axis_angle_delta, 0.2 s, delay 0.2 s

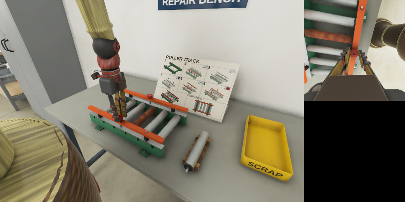R 401 197 127, 1 -1 -100, -90 -43 0, 27. Camera 174 -271 498, 56 64 -52, 74 -67 -3

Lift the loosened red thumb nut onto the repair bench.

position: -0.2 0.1 0.1; rotation: 0.00 0.00 1.00 51.0; gripper: 2.3
